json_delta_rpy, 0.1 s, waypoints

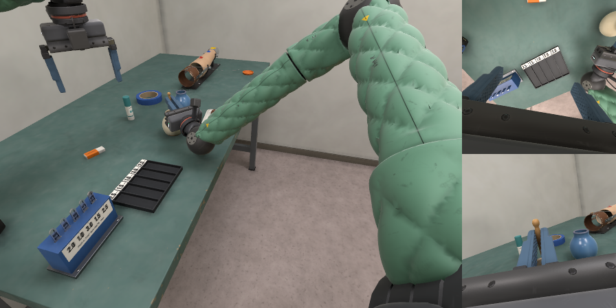R 922 -328 128, 97 3 26, 3 -100 0, 8. L 790 -101 285, 0 0 -100, 0 -100 0, 110. Camera 137 -52 499, 67 -45 -59, -55 -83 0

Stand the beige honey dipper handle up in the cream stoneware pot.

{"right": {"position": {"x": -0.3, "y": -0.3, "z": 0.1}, "rotation": {"roll": -0.2, "pitch": 0.9, "yaw": -0.3}, "grip": 0.33}, "left": {"position": {"x": 0.1, "y": -0.2, "z": 0.3}, "rotation": {"roll": -0.1, "pitch": 0.0, "yaw": 0.0}}}
